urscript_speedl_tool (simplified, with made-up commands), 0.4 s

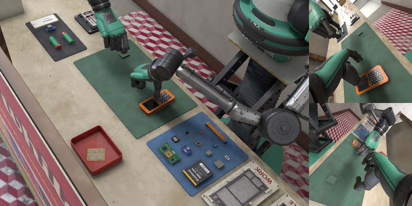R -85 791 933, 1 100 0, 59 0 -81, 27, tips 16 17 107, 16 76 108, 7 43 74, -10 40 66, -21 39 59. L 21 858 810, 2 100 -3, 63 -3 -77, 57, tips 14 -10 124, 24 -82 125, 7 -82 125, -10 -40 66, -21 -39 59. Base. Camera 886, 4 75 66, 100 -5 0

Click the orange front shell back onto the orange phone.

right: speedl(in_tool([0.000, 0.000, 0.000, 0.00, 0.00, 0.00]), a=5)
right: rq_move(181)
right: set_thumb([0.000, 0.000, 0.000])
right: set_index([0.000, 0.000, 0.000])
right: set_middle([0.000, 0.000, 0.000])
right: set_ring([0.000, 0.000, 0.000])
right: set_little([0.000, 0.000, 0.000])
left: speedl(in_tool([-0.003, -0.001, -0.043, 0.00, 0.00, 0.00]), a=5)
left: rq_move(110)
left: set_thumb([0.000, -0.003, 0.003])
left: set_index([0.000, 0.000, 0.000])
left: set_middle([0.000, 0.000, 0.000])
left: set_ring([0.000, 0.000, 0.000])
left: set_little([0.000, 0.000, 0.000])
set_base([0.000, 0.000, 0.000])
